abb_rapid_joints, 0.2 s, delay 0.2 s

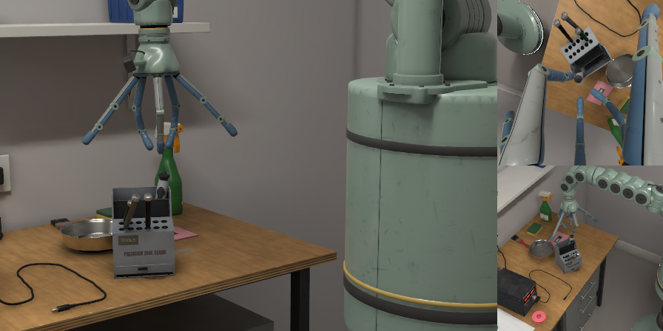R joints -19 27 9 2 -3 30 30, 651 64 233, -3 -1 -100, 88 -48 -2, 46, tips 0 -29 192, 137 -44 167, 17 23 192, -17 24 192, -138 -45 166. Torso joints 257. Camera -700 899 494, 77 -60 -19, -62 -79 0
MoveAbsJ [-18.8,27.3,8.6,1.9,-3.0,30.5,30.3], vmax, fine, tool0;
g_MoveTo 45.8;
Set_thumb [0.0,-29.4,192.1];
Set_index [136.9,-44.5,167.0];
Set_middle [16.9,23.3,191.9];
Set_ring [-17.1,23.6,191.7];
Set_little [-137.8,-44.8,165.7];
Set_torso [257.3];

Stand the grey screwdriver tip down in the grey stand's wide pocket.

MoveAbsJ [-15.4,26.7,6.1,-0.7,-2.8,34.8,31.4], vmax, fine, tool0;
g_MoveTo 59.8;
Set_thumb [0.0,-35.9,192.0];
Set_index [139.9,-45.5,164.0];
Set_middle [21.2,29.3,191.8];
Set_ring [-21.4,29.5,191.7];
Set_little [-137.8,-45.1,165.6];
